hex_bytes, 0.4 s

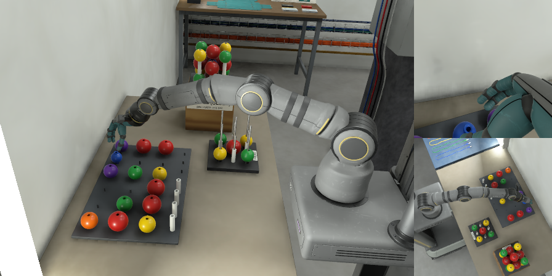R -264 663 1019, -27 94 -21, -60 0 80, 45, tips 12 10 105, 18 68 105, 3 69 105. Base. Camera 747, 2 53 85, 100 -4 0

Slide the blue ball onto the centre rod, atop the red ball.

7CD8018A3800800800700800800800800800800800800800800800800
